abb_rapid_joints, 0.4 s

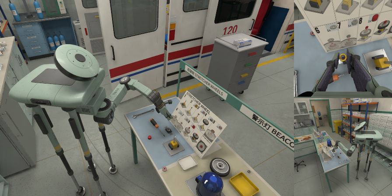R joints -83 96 72 129 102 89 -67, 677 157 140, 47 19 -86, 37 -93 0, 21. Torso joints 593. Base. Camera 684 -842 1102, -14 77 -62, 99 16 -1
MoveAbsJ [-83.2,95.7,71.7,129.1,102.4,89.2,-67.3], vmax, fine, tool0;
g_MoveTo 21.0;
Set_torso [592.6];
Set_base [0.0,0.0,0.0];

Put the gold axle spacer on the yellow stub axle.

MoveAbsJ [-71.0,99.1,69.7,128.8,98.6,89.3,-69.8], vmax, fine, tool0;
g_MoveTo 18.4;
